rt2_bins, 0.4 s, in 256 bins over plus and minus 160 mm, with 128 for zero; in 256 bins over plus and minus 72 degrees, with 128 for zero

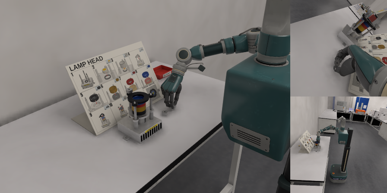R 487 -163 28, 1 1 -100, -10 100 1, 18, tips 15 29 124, 24 62 126, 6 61 125, -10 43 56, -22 42 51. Base. Camera -158 661 643, 62 -62 -48, -72 -69 -4

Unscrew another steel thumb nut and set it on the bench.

0 128 128 122 128 128 128 248 128 128 128 128 128 128 128 128 128 128 128 128 128 128 128 128 128 128
